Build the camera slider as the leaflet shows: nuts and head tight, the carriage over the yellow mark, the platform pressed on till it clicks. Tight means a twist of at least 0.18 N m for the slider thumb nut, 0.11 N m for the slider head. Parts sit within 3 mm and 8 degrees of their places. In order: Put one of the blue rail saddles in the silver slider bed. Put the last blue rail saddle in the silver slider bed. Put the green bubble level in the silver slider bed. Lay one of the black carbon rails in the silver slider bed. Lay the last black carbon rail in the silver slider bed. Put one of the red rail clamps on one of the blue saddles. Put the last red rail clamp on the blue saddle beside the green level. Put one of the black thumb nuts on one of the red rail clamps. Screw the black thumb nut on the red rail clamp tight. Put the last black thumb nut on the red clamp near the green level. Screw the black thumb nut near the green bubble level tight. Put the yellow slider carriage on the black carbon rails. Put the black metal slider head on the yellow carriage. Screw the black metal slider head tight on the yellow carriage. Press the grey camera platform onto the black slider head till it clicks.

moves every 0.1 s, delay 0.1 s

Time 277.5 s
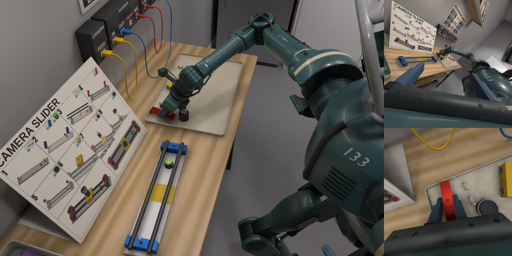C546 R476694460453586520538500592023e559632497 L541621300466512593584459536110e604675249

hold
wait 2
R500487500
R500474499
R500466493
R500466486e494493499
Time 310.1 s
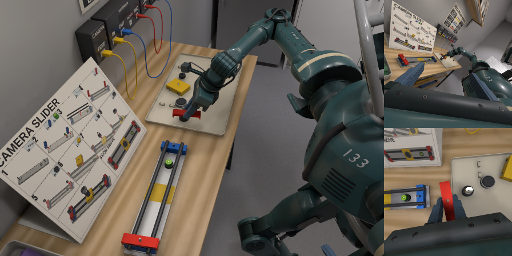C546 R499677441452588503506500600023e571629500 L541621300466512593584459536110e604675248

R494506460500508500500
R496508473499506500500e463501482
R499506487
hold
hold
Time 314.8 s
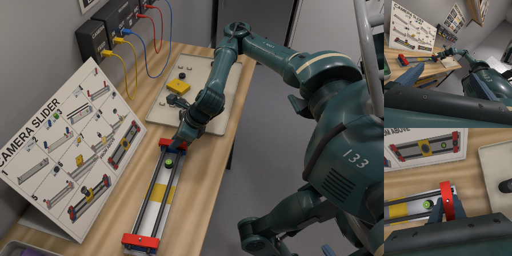C546 R489687418453588509519500598023e538634485 L541621300466512593584459536110e604675248

R500504500
R500504500
R500505500
hold
R500504501
R500504500
hold
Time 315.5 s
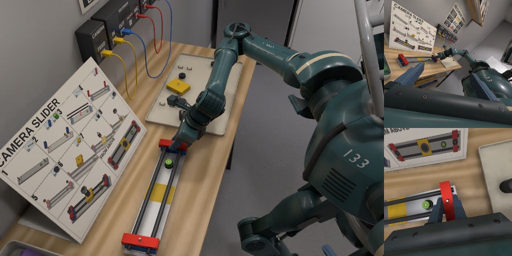C546 R489688418452587509519500598023e538634485 L541621300466512593584459536110e604675248

R501504501
R501503500
R500504499
R499504499
R499504500
hold
R499503501
hold
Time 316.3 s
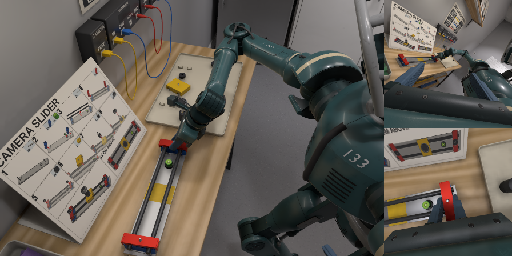C546 R489688418452587509519500598023e538634485 L541621300466512593584459536110e604675248

R499504502
hold
R500504502
R501504502
R501504503500501499500
R501504502
R502504501
R502504500
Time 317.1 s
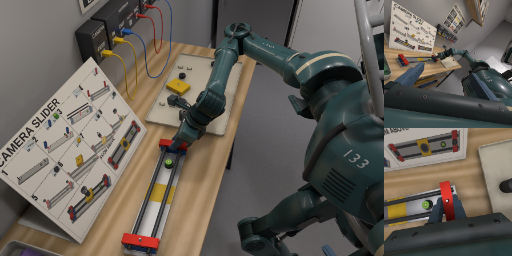C546 R489688418452587509519500598023e539634485 L541621300466512593584459536110e604675248

R502504499
R501504499500500499500
R500504498
R499504497
hold
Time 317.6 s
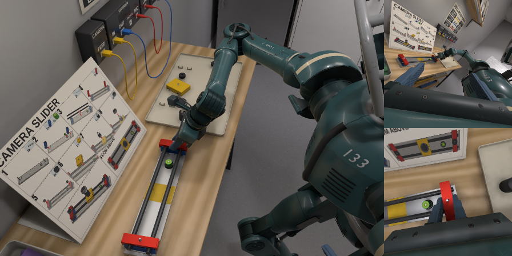C546 R489688418452587509519500598023e538634485 L541621300466512593584459536110e603675248

R499504498
R498503499
R497503499
R496503499
R496503500
R495503501
hold
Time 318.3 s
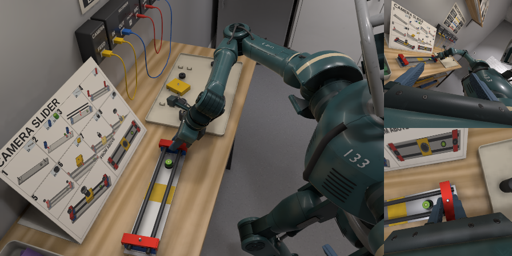C546 R489688418453588510519500598023e538634485 L541621300466512593584459536110e604675248

R497503501
R498503502500501500500
R500503502
R501503502500501500500
R502504501
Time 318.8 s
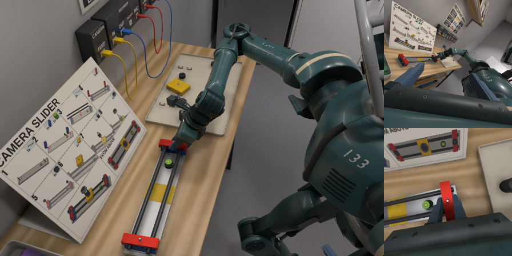C546 R489688418453588509519500598023e538634485 L541621300466512593584459536110e604675248

hold
hold
hold
hold
R502504502
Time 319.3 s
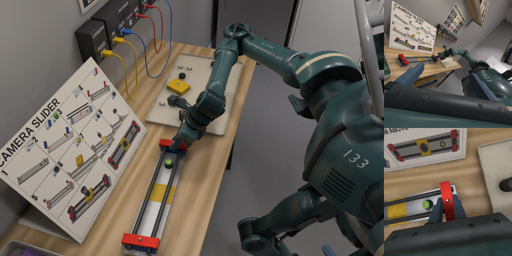C546 R489688418452587509520500598023e538635485 L541621300466512593584459536110e604675248

R502503503
hold
R502504503
R503504503
R504504504
R505504504
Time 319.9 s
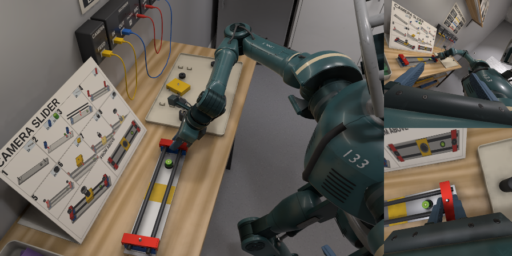C546 R490688418452587509520501598023e539635485 L541621300466512593584458536110e604675248

R506505504
R505505503
R504505501
R503506500500500498500
R502505500
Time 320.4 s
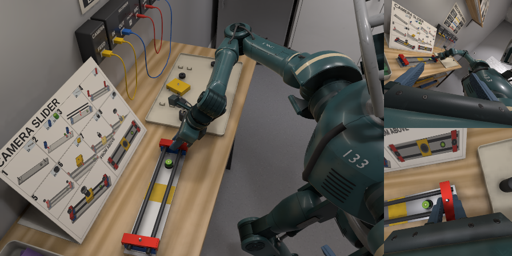C546 R490688418451587509520501598023e539635485 L541621300466512593584459536110e603675248

R501504500500499499500
R500502499
R499502499
hold
R499503500
